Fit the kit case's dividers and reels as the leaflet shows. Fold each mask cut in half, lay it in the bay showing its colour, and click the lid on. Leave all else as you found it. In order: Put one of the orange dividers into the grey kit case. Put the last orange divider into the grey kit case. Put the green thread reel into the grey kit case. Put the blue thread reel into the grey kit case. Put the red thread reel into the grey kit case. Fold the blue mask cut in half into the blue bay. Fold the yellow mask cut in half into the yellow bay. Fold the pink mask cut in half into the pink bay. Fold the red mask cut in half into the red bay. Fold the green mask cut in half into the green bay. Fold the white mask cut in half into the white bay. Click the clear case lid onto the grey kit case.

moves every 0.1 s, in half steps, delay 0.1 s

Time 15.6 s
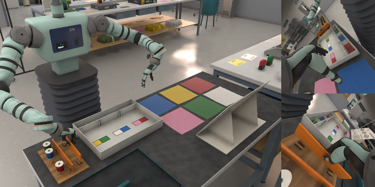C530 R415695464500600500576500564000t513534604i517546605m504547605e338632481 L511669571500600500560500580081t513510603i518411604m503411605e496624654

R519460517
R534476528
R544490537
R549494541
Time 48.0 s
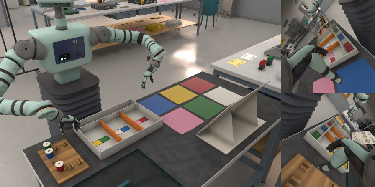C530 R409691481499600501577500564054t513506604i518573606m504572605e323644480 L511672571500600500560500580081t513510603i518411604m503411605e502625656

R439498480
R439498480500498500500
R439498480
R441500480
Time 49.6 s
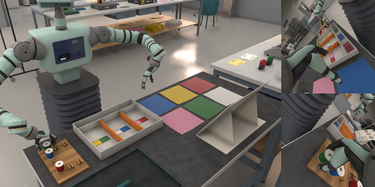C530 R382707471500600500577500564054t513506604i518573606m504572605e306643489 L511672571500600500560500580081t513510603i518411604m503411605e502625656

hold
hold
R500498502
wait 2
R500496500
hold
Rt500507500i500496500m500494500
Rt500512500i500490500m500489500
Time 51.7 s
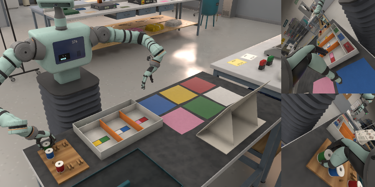C530 R382707471500600500577500564029t513519604i518560605m504560605e306643489 L511672571500600500560500580081t513510603i518411604m503411605e502625656

R498484502
R498472500
R498462500
R500452502
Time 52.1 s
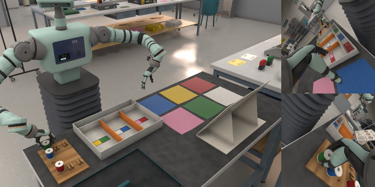C530 R382704471500600500576500564029t513519604i517561605m504560605e305641488 L511672571500600500560500580081t513510603i518411604m503411605e502625656

R500442502
R504444508
R511456515t501518495i500488497
R522470527
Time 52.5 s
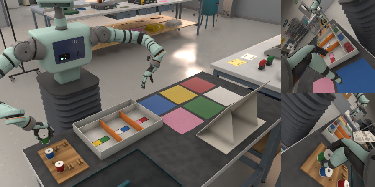C530 R383692472500600499577501564029t513519604i517560605m504560605e303635486 L511672571500600500560500580081t513510603i518411604m503411605e502625656

R532486540
R539494548
R541496548
R541496548
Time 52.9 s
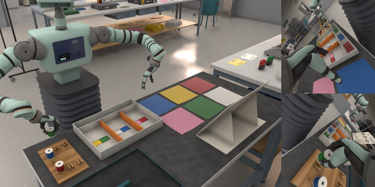C530 R390689480499600500577501564029t512519604i518560605m504560605e306635485 L511672571500600500560500580081t513510603i518411604m503411605e502625656

R539498550
R539498550e528530498
R541496548
R541496548
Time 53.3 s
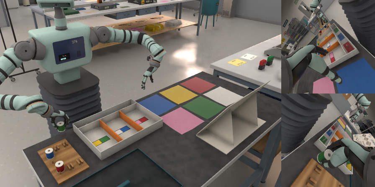C530 R399689490499600500577501564029t512519604i518560605m504560605e312640483 L511672571500600500560500580081t513510603i518411604m503411605e502625656

R539498548
R539498548
R539496548
R539496548
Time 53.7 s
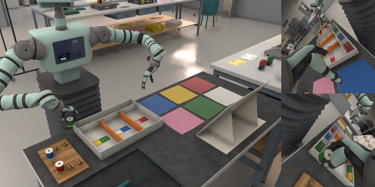C530 R408689501499600500577501564029t512519604i518560605m504560605e320645482 L511672571500600500560500580081t513510603i518411604m503411605e502625656

R539496550
R539498548
R537502544e545530509
R530508536
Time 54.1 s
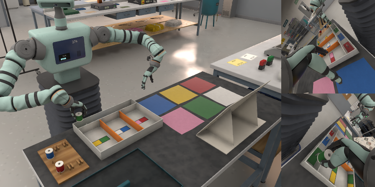C530 R418689512499600500577501564029t512519604i518560605m504560605e330650482 L511672571500600500560500580081t513510603i518411604m503410605e502625656

R519514523
R507520512
R500520506
R498512502
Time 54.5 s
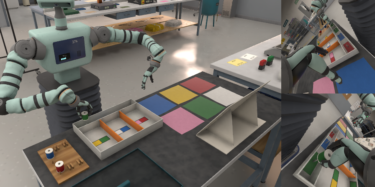C530 R423693517499600500576501564029t512519604i518560605m504560605e336655485 L511672571500600500560500580081t513510603i518411604m503411605e502625656

R498504500500500498500
hold
hold
hold
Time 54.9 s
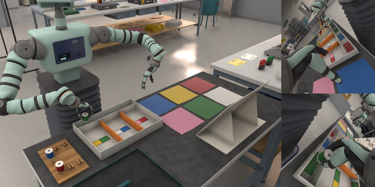C530 R423695518500600500576500564029t512519604i518560605m504560605e336657486 L511672571500600500560500580081t513510603i518411604m503410605e502625656

R496500500
R496504500
R498506500
R498506502
R498508502
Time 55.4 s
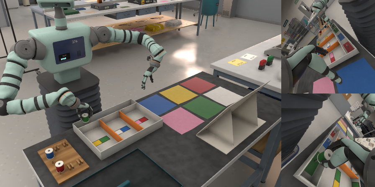C530 R423696517500600500576500564029t512519604i518560605m504560605e335657486 L511672571500600500560500580081t513510603i518411604m503411605e502625656

R498508500
R498506500
R498506500
R498508500
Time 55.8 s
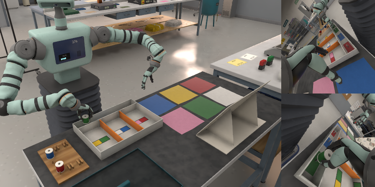C530 R423698518500600500576500564029t512519604i518560605m504560605e335658487 L511672571500600500560500580081t513510603i518411604m503411605e502625656

R498508502
R498508502
R498508500
R498506500
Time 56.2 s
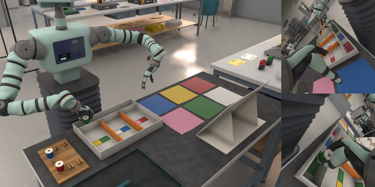C530 R423700518500600500576500564029t512519604i518560605m504560605e335659488 L511672571500600500560500580081t513510603i518411604m503411605e502625656

R496506500
R496508500
R498508500
R498506500
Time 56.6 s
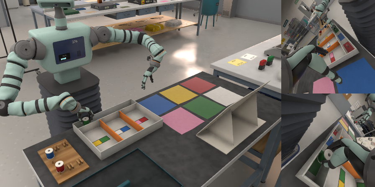C530 R423703518500600500576500564029t512519604i518560605m504560605e335660489 L511672571500600500560500580081t513510603i518411604m503411605e502625656

R498506500
R498508500
R498508502
R498508502t503518495
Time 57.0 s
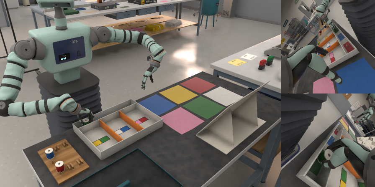C530 R423705517500600500576500564029t512519604i518560605m504560605e335661490 L511672571500600500560500580081t513510603i518411604m503411605e502625656

R498508500
R498506500
R498506502
R496508502
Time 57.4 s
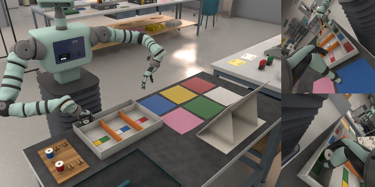C530 R423707517500600500576500564029t513519604i518560605m504560605e334662491 L511672571500600500560500580081t513510603i518411604m503411605e502625656

R496508502
R498504502
hold
R496500500
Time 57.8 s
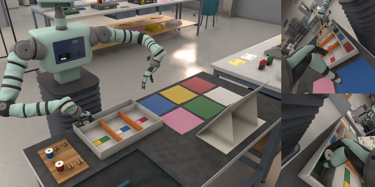C530 R423709518500600500576500564029t512519604i518560605m504560605e334662491 L511672571500600500560500580081t513510603i518411604m503411605e502625656

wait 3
R498502502
R498504502
R496506500
R496506500
R496508500500500502500
hold
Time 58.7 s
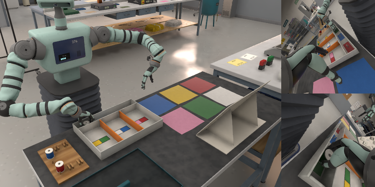C530 R423709518501600500576500564029t512519604i518560605m504560605e334662491 L511672571500600500560500580081t513510603i518411604m503411605e502625656

R498498500500500500500
hold
hold
hold
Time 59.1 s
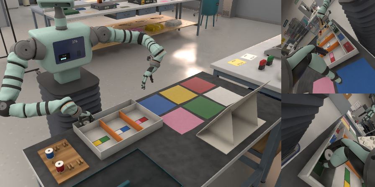C530 R423709518500600500576500564029t513519604i518560605m504560605e335662491 L511672571500600500560500580081t513510603i518411604m503411605e502625656

hold
hold
R498498500
hold
hold
hold
R498498500
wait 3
Rt502517496i499490498
Rt501508498i500495499m500498499
Rt500499500i500501500m500501500
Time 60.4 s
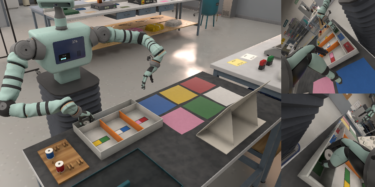C530 R423709517500600500576500564029t513519604i518560605m504560605e335662491 L511672571500600500560500580081t513510603i518411604m503411605e502625656

hold
Rt500498500i500501500m500502500
Rt500498500i500502500m500502500
Rt500496500i500504500m500504500
Rt500492500i500508500m500508500
hold
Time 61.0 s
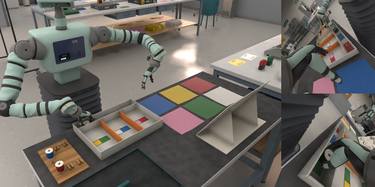C530 R423709517500600500576500564037t513514604i518564605m503564605e335662491 L511672571500600500560500580081t513510603i518411604m503411605e502625656

hold
hold
hold
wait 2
R496488500t500497500i500503500m500503500
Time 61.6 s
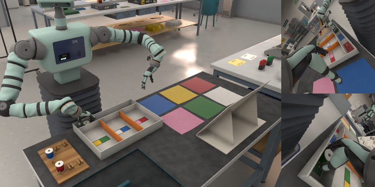C530 R423709517500600500576500564049t513508604i518570605m503570605e335662491 L511672571500600500560500580081t513510603i518411604m503411605e502625656

R496478502
R496466502
R498454500
R498442500
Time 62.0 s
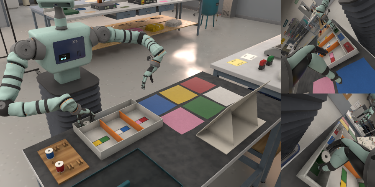C530 R423703518500600500576500564054t513506604i518573605m503573605e335660489 L511672571500600500560500580081t513510603i518411604m503411605e502625656

R496436496
R489446485
R480464469
R471482454e469476490
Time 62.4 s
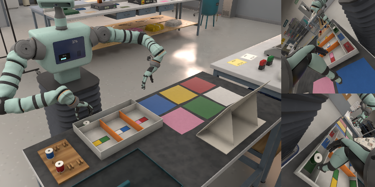C530 R421692515500600500576500564055t513506604i518573605m503573605e335654484 L511672571500600500560500580081t513510603i518411604m503411605e502625656

R465492444e462478494
R462498440e462476494
R462498438e464476496
R462498438
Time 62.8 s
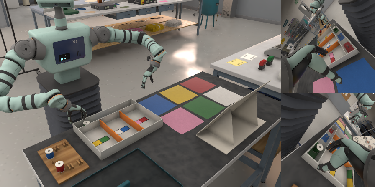C530 R414690502500600500576500564055t513506604i518573605m503573605e326648482 L511672571500600500560500580081t513510603i518411604m503411605e502625656

R462498440
R462498440
R462498440
R462500442
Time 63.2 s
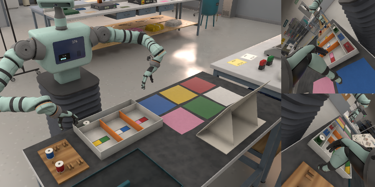C530 R406690489500600500576499565055t513506604i518573605m503573605e319643481 L511672571500600500560500580081t513510603i518411604m503411605e502625656

R464498440
R464498440
R462498440
R462496442
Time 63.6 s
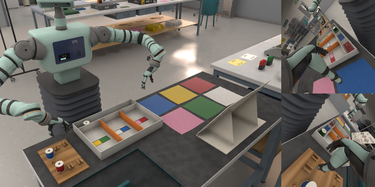C530 R399691475500600500576499565055t513506604i518573605m503573605e315639481 L511672571500600500560500580081t513510603i518411604m503411605e502625656

R464498442
R467504446
R471512454
R480534471
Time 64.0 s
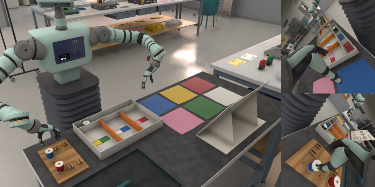C530 R391691462500600500576499565055t513506604i518573605m503573605e313636481 L511672571500600500560500580081t513510603i518411604m503411605e502625656

R491550489
R496552498
R498544500
R500534502
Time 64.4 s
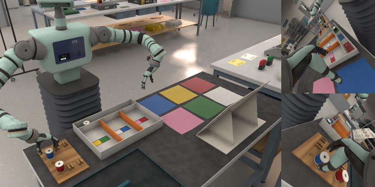C530 R389702459500600501576499565055t513506604i518573605m503573605e315641482 L511672571500600500560500580081t513510603i518411604m503411605e502625656

R500524502
R498510502
R498500502
hold
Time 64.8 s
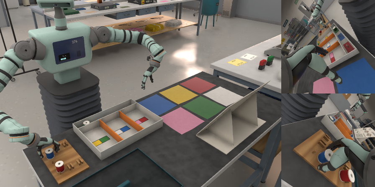C530 R389707459500600500576500564055t513506604i518573605m503573605e317645483 L511672571500600500560500580081t513510603i518411604m503411605e502625656

hold
Rt500504500i500497500m500497500
Rt500510500i500491500m500492500
Rt500513500i500487500m500488500
Rt500512500i500488500m500488500
Rt500501500i499499500m500501500
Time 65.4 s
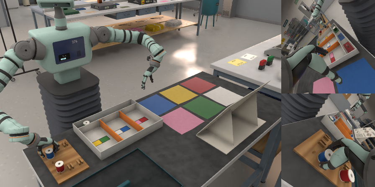C530 R389707459500600500576500564036t513515604i518564605m503564605e317645483 L511672571500600500560500580081t513510603i518411604m503411605e502625656

Rt500506499i499497499m500499500
Rt501513497i499493498m500498499
Rt502519495i500487497m500493498
Rt502516496m500494499
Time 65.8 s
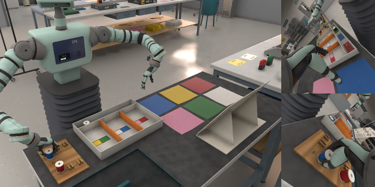C530 R389707459500600500576500564030t513519604i517561605m503562605e317644483 L511672571500600500560500580081t513510603i518411604m503411605e502625656

Rt501516497m500493499
Rt501516496i499488497
hold
hold
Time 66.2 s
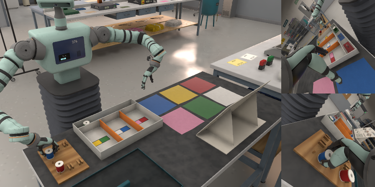C530 R389707459500600500576500564028t513520604i518560605m503561605e317645483 L511672571500600500560500580081t513510603i518411604m503411605e502625656

R498488502
R498476502
R500464502
R500454500
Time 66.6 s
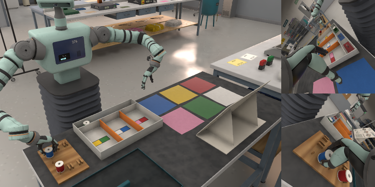C530 R389704459500600500576500564028t513520604i517560605m503561605e316643483 L511672571500600500560500580081t513510603i518411604m503411605e502625656

R500442502
R502436506
R511450517
R522468533
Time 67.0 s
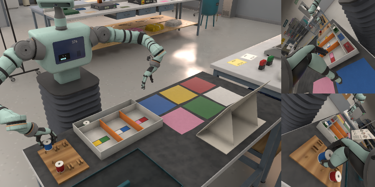C530 R390692460500600500576500564028t513520604i517560605m503561605e314637481 L511672571500600500560500580081t513510603i518411604m503411605e502625656

R531482544
R537492552
R541498556
R542498558
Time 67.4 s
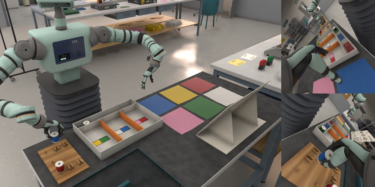C530 R398689470500600500576500564028t513520604i517560605m503561605e314636480 L511672571500600500560500580081t513510603i518411604m503411605e502625656

R540498558500500500500
R537498556
R539496556
R539496556
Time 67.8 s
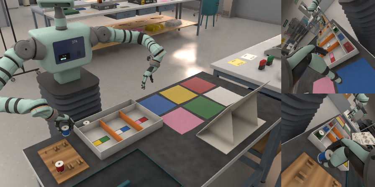C530 R407689483499600499576501564028t513520604i517560605m503561605e319640479 L511672571500600500560500580081t513510603i518411604m503411605e502625656

R540498558e534526502
R540498558e536528504
R539496556
R539496556
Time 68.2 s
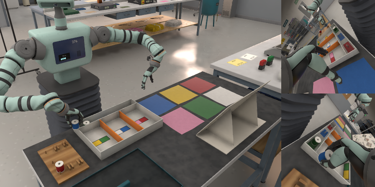C530 R416689495499600499576501564028t513520604i517560605m503561605e327645480 L511672571500600500560500580081t513510603i518411604m503411605e502625656

R539498556
R539498556
R539498556
R539496556
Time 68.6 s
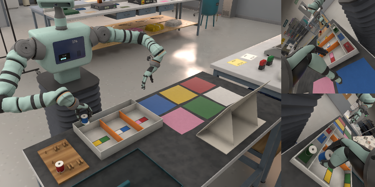C530 R425689508499600500576501564028t513520604i517560605m503561605e336649480 L511672571500600500560500580081t513510603i518411604m503411605e502625656

R539496556
R539498556e553524515
R539498556e553524519
R537496556e553518519
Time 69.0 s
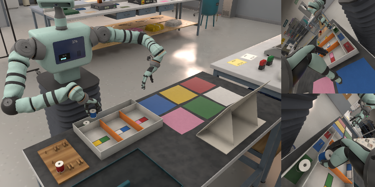C530 R435689520499600500576501564028t513520604i517560605m503561605e348653482 L511672571500600500560500580081t513510603i518411604m503411605e502625656

R537496556e553514519
R537498556e553514521
R537498552e554514525
R535502548
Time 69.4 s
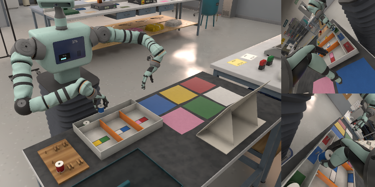C530 R444689533499600500576501564028t513520604i517560605m503561605e360657487 L511672571500600500560500580081t513510603i518411604m503411605e502625656

R524510537
R513518523
R505520510
R498518504
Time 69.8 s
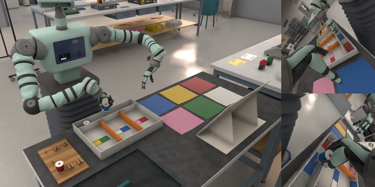C530 R449693540499600500576501564028t513520604i517560605m503561605e368660492 L511672571500600500560500580081t513510603i518411604m503411605e502625656

R496510500
hold
hold
Rt500517496i500489498m501494498
R498502500
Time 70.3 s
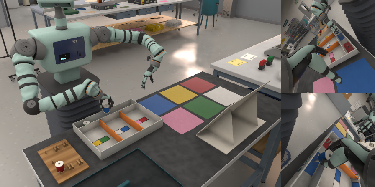C530 R449695540500600500576501564028t513520604i517560605m503561605e367661493 L511672571500600500560500580081t513510603i518411604m503411605e502625656

R496506500
R496506500
R498506500
R498508500
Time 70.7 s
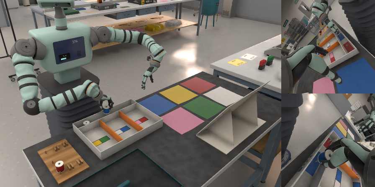C530 R449697540500600500576500565028t512519604i518559605m504561605e367662493 L511672571500600500560500580081t513510603i518411604m503411605e502625656

R498508500
R498506500
R498506500
R496508500
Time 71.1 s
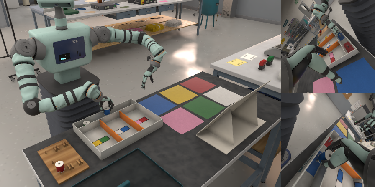C530 R449699540500600500576501564028t512519604i518559605m504561605e366662494 L511672571500600500560500580081t513510603i518411604m503411605e502625656

R496508500
R498506500t503517495
R498506500
R498506500
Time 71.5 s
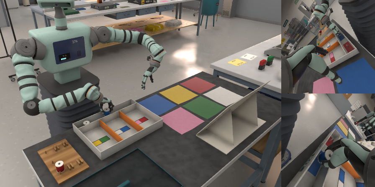C530 R449701540500600500576500564028t512519604i518560605m504561605e366663495 L511672571500600500560500580081t513510603i518411604m503411605e502625656

R498506500
R498508500
R496508502
R496508502
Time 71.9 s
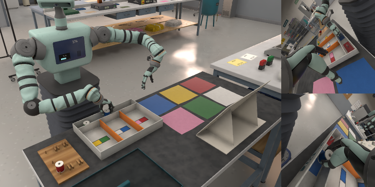C530 R449704540500600500576500564028t513520604i518560605m504561605e366664496 L511672571500600500560500580081t513510603i518411604m503411605e502625656

R498508500
R498506500
R498506500
R498506500
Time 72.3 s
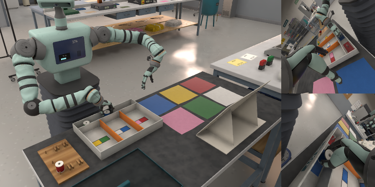C530 R449706540500600500576501564028t513520604i518560605m504561605e365665496 L511672571500600500560500580081t513510603i518411604m503410605e502625656

R496508500
R496508500
R498508500
R498506500
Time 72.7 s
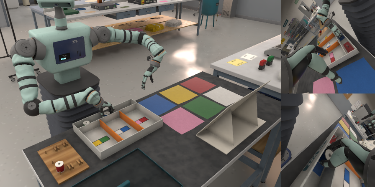C530 R449708540500600500576500564028t513520604i518560605m504561605e365665497 L511672571500600500560500580081t513510603i518411604m503411605e502625656

R498502500
R498502500
R498506500
R496506500
